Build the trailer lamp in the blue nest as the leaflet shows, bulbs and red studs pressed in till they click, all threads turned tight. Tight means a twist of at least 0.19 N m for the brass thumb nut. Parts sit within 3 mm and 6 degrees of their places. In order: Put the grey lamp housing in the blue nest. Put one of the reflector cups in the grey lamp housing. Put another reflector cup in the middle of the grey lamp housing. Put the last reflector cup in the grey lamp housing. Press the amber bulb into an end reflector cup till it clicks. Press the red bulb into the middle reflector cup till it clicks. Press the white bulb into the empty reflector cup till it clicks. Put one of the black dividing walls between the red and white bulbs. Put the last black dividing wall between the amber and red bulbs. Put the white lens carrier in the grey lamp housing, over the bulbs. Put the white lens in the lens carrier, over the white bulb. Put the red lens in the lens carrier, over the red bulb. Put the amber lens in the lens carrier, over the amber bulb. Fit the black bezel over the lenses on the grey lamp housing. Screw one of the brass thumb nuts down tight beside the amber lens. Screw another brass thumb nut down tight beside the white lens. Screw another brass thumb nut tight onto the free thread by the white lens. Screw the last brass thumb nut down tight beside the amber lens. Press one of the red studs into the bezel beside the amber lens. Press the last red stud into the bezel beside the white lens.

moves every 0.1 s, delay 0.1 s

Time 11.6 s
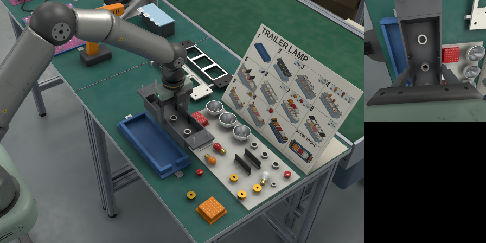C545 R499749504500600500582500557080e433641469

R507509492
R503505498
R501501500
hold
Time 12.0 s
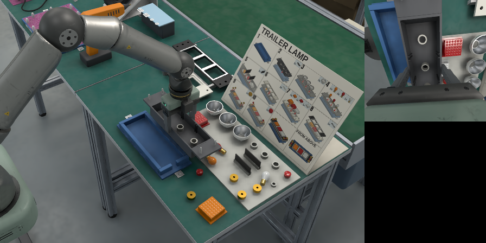C545 R503752501500600500583500556080e435643469

hold
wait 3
R484500498
R469500496
R461500495
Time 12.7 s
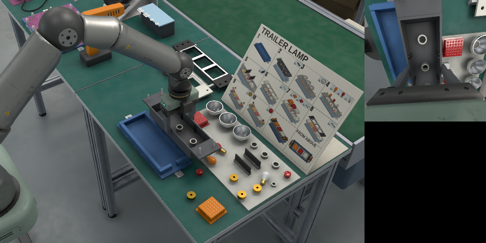C545 R500753500500600500583501556080e433642468

R460504494500499500500
R466510495
R476513496
R488514498
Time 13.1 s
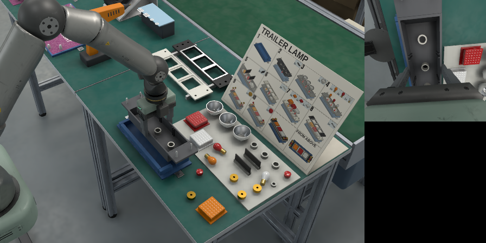C545 R482756498500600500582500557080e425634467

R496511500
R500507500
hold
R500499500
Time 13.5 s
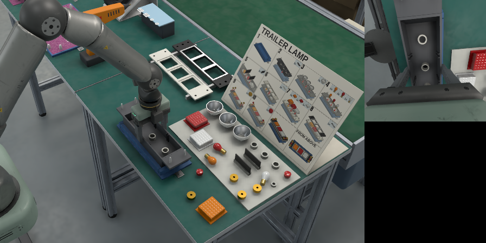C545 R480760498500600500582500557080e426635468

hold
hold
R500504500
R500509500e502505506
R500509500
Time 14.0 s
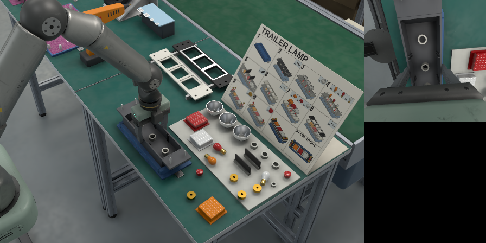C545 R480762498500600500582500557080e427637469

R500505500
R500502500
hold
hold
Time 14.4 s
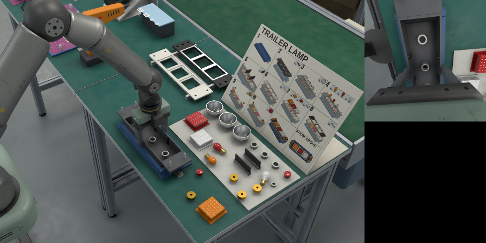C545 R480764498500600500582500557080e427637470

R500501500500500500516
hold
hold
hold
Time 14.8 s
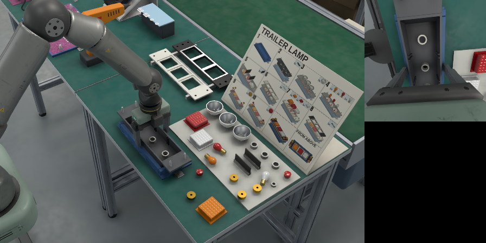C545 R480764498500600500582500557096e427637470

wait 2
R500485500
R502472501500499500500
R511472508500495498500
R522480516499490497500
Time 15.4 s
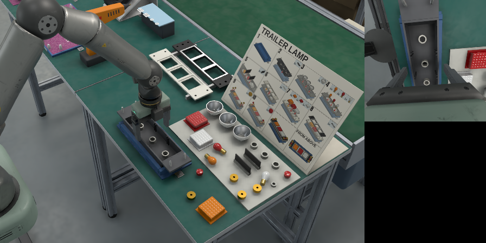C545 R482755500502600500580499560096e424634468

R528486522498487496500
R531490524498485494477
R533494525498484494500
R533495525498485494500
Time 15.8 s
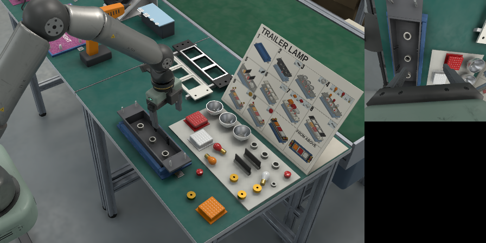C545 R496750510509600498565496576073e428639472

R533497525498485495500
R533498525497484495500
R533499525497485494500e511524516
R532499525497485494500
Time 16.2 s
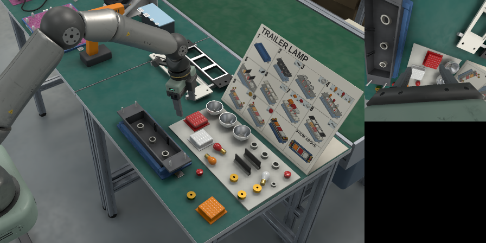C545 R511749521518598496545495589073e434649477

R532501525496485494500
R532503524496486495500
R527505521497487495500
R522507516497490496500
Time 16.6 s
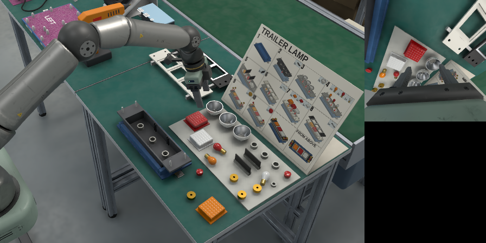C545 R525750531526596495524499597073e441663483

R514507511498494497500
R508508506499497498500
R503503502500498499500
R501502501
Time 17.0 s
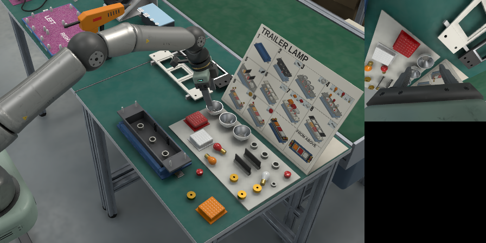C545 R529753534529596494517501598073e443670485

hold
hold
hold
R503508500
R506517499
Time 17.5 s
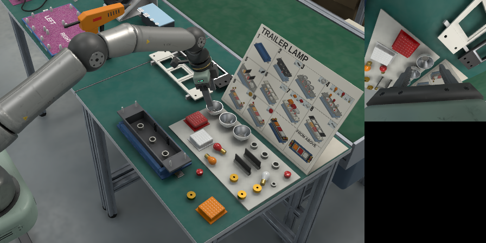C545 R529753534529596495517500599073e444672485

R506520499
R505517499
R504513499
R503510499
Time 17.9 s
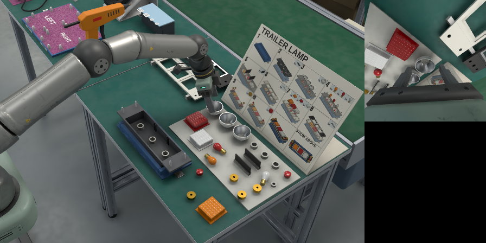C545 R532760534529596495517500599073e446677485

R502506500
hold
hold
R500499500501500500497
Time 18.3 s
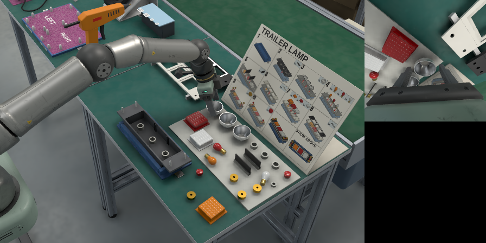C545 R533763534529596495517500599073e446679486

hold
R500500500500500500497
hold
R500500500500500500497
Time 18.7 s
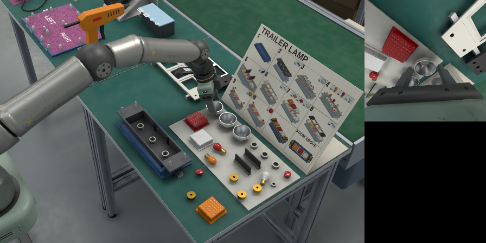C545 R533763533529596495517500599067e447679485

R500499500
R500499500500500500497
hold
R500500500500500500497
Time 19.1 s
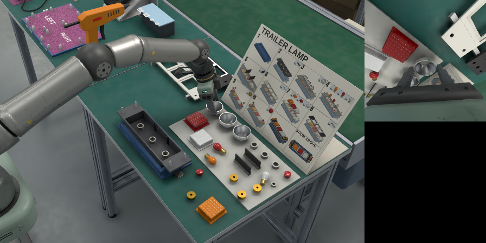C545 R533763533529596495517500599061e446679485

hold
R500500500500500500497
hold
R500500500500500500497
R500500500500500500497
R500500500500500500497
R500500500500500500497
R500500500500500500497
R500499500500500500497
R500494500500500500497
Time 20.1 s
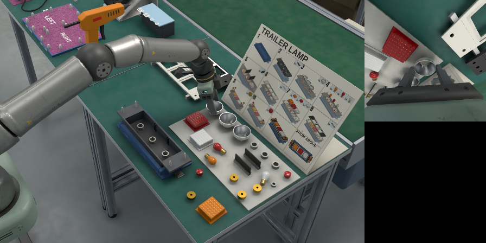C545 R533763533529596495517500599056e446679485

R498486500
R491474497
R481466494500500500497
R469468489
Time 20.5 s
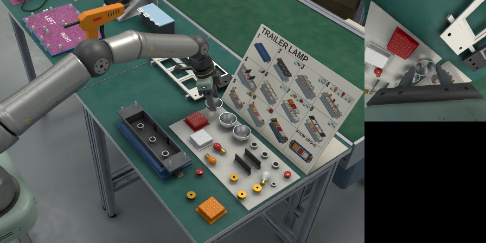C545 R530755533529596495517500599056e443667484

R460477486
R456484484
R454489484e467459492
R452494483
